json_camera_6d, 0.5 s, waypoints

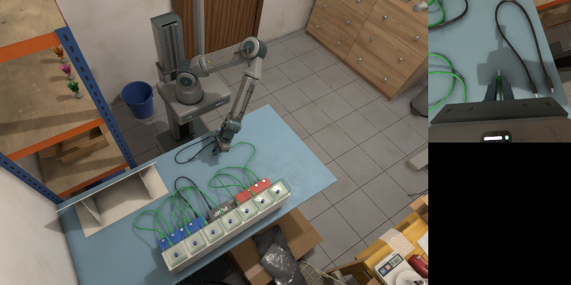R 4 51 1425, -37 60 71, -32 -80 51, 11. Base. Camera 1266, 2 -53 -84
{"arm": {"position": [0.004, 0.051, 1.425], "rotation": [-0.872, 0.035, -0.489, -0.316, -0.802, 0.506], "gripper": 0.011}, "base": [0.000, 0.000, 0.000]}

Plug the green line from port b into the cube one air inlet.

{"arm": {"position": [0.070, 0.041, 1.314], "rotation": [-0.586, 0.388, -0.711, -0.768, -0.546, 0.334], "gripper": 0.000}, "base": [0.000, 0.000, 0.000]}
